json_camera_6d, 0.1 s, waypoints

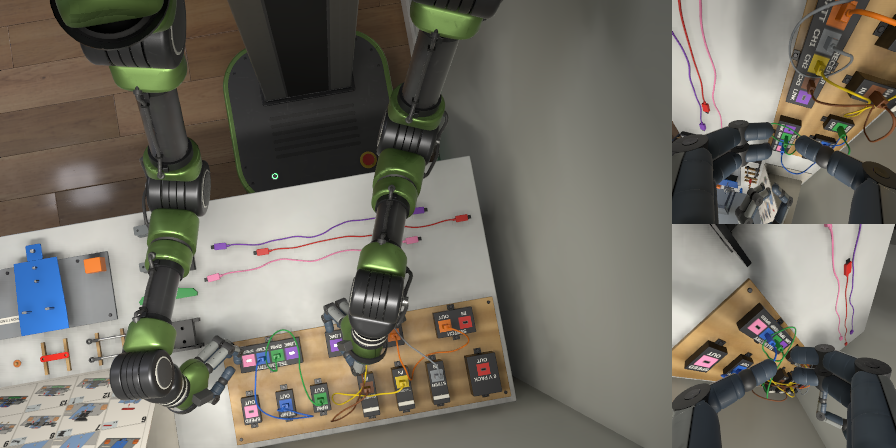R -183 251 1274, 57 -19 80, 23 -90 -37, 13, tips 0 -15 129, 12 15 131, -12 15 131. L 1 202 1266, -37 12 92, 33 95 1, 21, tips 0 19 129, 12 -19 131, -12 -18 131. Base. Camera 1401, 0 -8 -100
{"right": {"position": [-0.183, 0.251, 1.274], "rotation": [-0.790, -0.394, 0.470, 0.226, -0.899, -0.375], "gripper": 0.013, "thumb": [0.000, -0.015, 0.129], "index": [0.012, 0.015, 0.131], "middle": [-0.012, 0.015, 0.131]}, "left": {"position": [0.001, 0.202, 1.266], "rotation": [0.869, -0.305, 0.390, 0.327, 0.945, 0.010], "gripper": 0.021, "thumb": [0.000, 0.019, 0.129], "index": [0.012, -0.019, 0.131], "middle": [-0.012, -0.018, 0.131]}, "base": [0.000, 0.000, 0.000]}

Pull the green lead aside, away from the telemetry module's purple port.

{"right": {"position": [-0.183, 0.251, 1.274], "rotation": [-0.785, -0.407, 0.468, 0.235, -0.893, -0.384], "gripper": 0.013, "thumb": [0.000, -0.016, 0.129], "index": [0.012, 0.015, 0.131], "middle": [-0.012, 0.015, 0.131]}, "left": {"position": [-0.027, 0.187, 1.278], "rotation": [0.913, -0.238, 0.333, 0.287, 0.952, -0.105], "gripper": 0.020, "thumb": [0.000, 0.019, 0.129], "index": [0.012, -0.019, 0.130], "middle": [-0.012, -0.018, 0.131]}, "base": [0.000, 0.001, 0.000]}
